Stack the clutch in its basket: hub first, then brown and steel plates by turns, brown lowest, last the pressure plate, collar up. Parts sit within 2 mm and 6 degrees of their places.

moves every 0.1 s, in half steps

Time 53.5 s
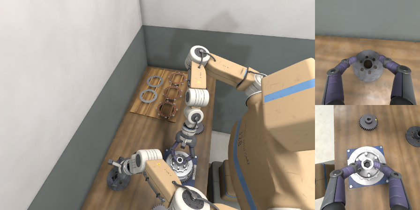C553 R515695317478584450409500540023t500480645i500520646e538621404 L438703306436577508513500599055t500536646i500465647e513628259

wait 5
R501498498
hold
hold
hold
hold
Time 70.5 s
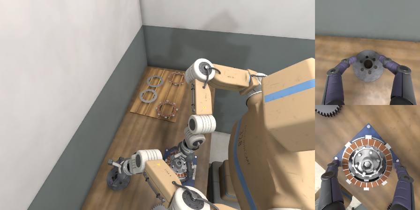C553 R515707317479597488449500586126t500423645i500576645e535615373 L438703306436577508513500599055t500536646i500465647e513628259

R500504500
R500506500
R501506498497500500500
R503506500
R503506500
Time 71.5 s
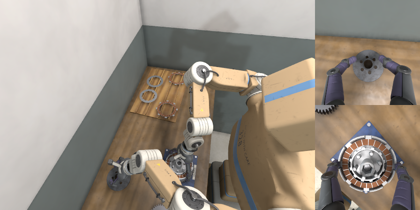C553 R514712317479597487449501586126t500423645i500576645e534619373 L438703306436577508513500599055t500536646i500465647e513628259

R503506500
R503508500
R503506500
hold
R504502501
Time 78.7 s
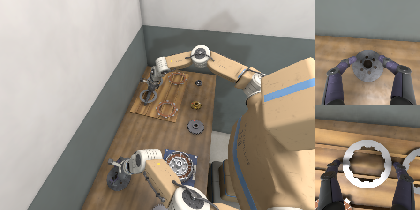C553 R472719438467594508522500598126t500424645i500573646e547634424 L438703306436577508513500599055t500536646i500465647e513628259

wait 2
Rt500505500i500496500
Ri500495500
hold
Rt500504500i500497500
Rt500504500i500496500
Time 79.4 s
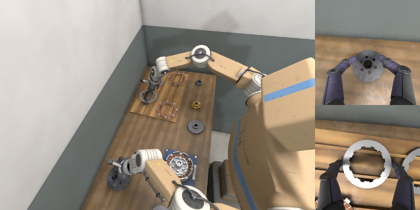C553 R472719438467594507522500598121t500431646i500569647e548633424 L438703306436577508513500599055t500536646i500465647e513628259

Rt500504500
Ri500496500
Rt500502501i500496501
Rt500506502i500491503
Rt500510503i500485504
hold
Ri500485503
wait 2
R504478493
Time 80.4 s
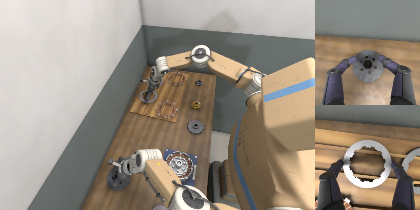C553 R472719438467594508522500598116t500433647i500566647e548633424 L438703306436577508513500599055t500536646i500465647e513628259

R507460485500498500500
R517454456499494502500
R529458427500490500500
R536468410500488500500
R537476400500486500500
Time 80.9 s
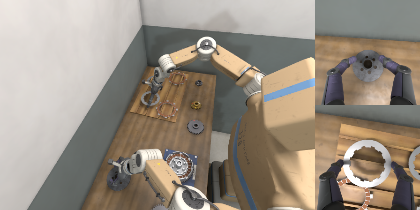C553 R477710422465594505514500599116t500433647i500566647e553625427 L438703306436577508513500599055t500536646i500465647e513628259

R538482395500484500500
R539484394500482497500
R538482395498480499500e490482484
R538484395498480499500e487480478
R539482394498478499500e484480473
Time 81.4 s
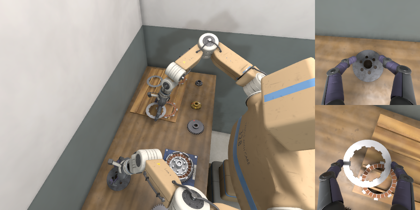C553 R487706395465594499497500600116t500433647i500566647e553620426 L438703306436577508513500599055t500536646i500465647e513628259

R538484395498478499500
R538482395500478500500
R538482395500478500500
R538484395498478499500
R539484394498478499500
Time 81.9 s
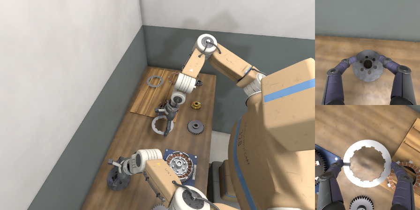C553 R497702367466594492477500597116t500433647i500566647e547615416 L438703306436577508513500599055t500536646i500465647e513628259

R538484395501478498500
R537486397500480500500
R538486395498480499500e475484431
R541488395498480499500e478484425
R538488395500482500500
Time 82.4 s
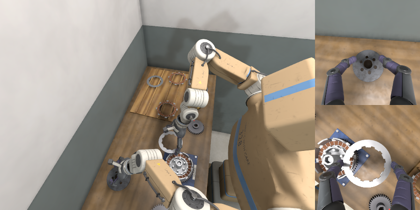C553 R507699340469594487460499592116t500433647i500566647e540611398 L438703306436577508513500599055t500536646i500465647e513628259

R537492397500484500500
R536494404498486499500
R532500417498488499500
R525510434500490500500
R518520455499492502500
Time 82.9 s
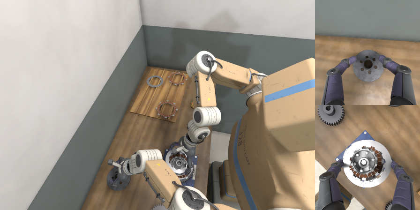C553 R514700319471594484450499587116t500433647i500566647e537610378 L438703306436577508513500599055t500536646i500465647e513628259

R510524477
R505522494
R503512500
hold
hold
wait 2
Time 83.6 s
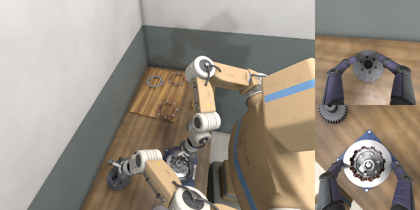C553 R515705316470594483449500586116t500433647i500566647e536614375 L438703306436577508513500599055t500536646i500465647e513628259

R502498504
hold
hold
R502498501
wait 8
R503498500501500498500
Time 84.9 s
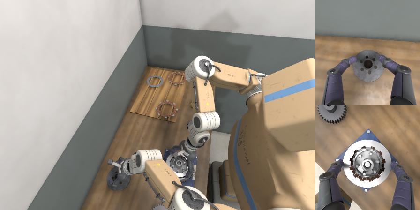C553 R515705316471594483449500586116t500433647i500566647e536614376 L438703306436577508513500599055t500536646i500465647e513628259

R504500501504500495500
R503502503
R502504501
R503506500
R503506500
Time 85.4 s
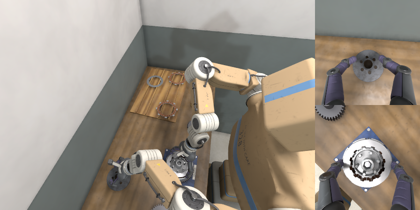C553 R515707317472595484449499586116t500433647i500566647e535615375 L438703306436577508513500599055t500536646i500465647e513628259

R502506501
R502506501
R503506500
R503508500
R503508500
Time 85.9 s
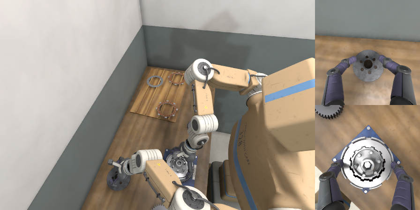C553 R515709317472595484449499586116t500433647i500566647e535616375 L438703306436577508513500599055t500536646i500465647e513628259

R503506500
R503504500500498500500
hold
hold
Rt500507501i500489502
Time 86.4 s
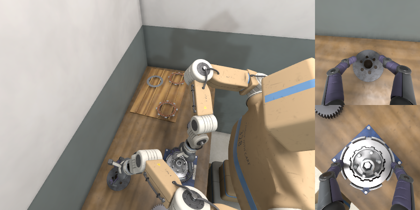C553 R515710317473595484449500586116t500433647i500566647e535617375 L438703306436577508513500599055t500536646i500465647e513628259

Rt500502501i500496501
R503500500t500499500i500501500
Rt500497500i500503500
Rt500495500i500505500
hold
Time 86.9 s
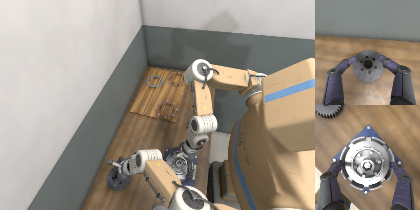C553 R515710317473595484449500586120t500431647i500568648e535617375 L438704306436577508513500599055t500536646i500465647e513628259

Ri500504500
Rt500498500i500502500
Rt500499500
hold
R502494501t500493496i500506497
R502476501500500500500t500489494i500509495
R502454504500502500500i500507496
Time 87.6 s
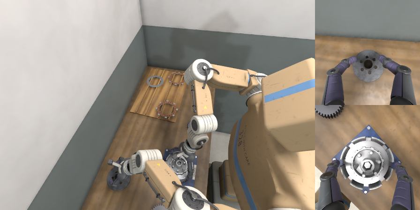C553 R515708317473595484449500586126t500420643i500577645e535616375 L438704306436577508513500599055t500536646i500465647e513628259

R504440522500508500500t500497498i500504497
R506438548500514500500t500501500i500502499
R508458579500520500500t500502501
R509482600500524500500e520482581
R506496612500526500500e522492585
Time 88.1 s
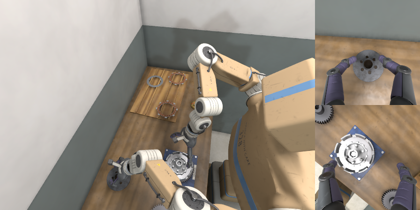C553 R516697332470595488461500592126t500418642i500582642e540607389 L438704306436577509513500599055t500536646i500465647e513628259

R509502609500528500500e523500583
R509504609501530498500
R509506606501530498500
R511506610503532500500
R509506609502534501500
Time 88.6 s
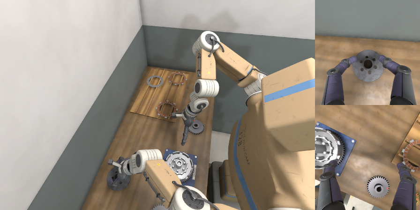C553 R518699362468595496487500599126t500418642i500582642e548609412 L438703306436577508513500599055t500536646i500465647e513628259

R509506606502534501500
R510506607500536500500e550516567
R509506609502536501500e554516566
R508506607503536500500
R507506604503536500500
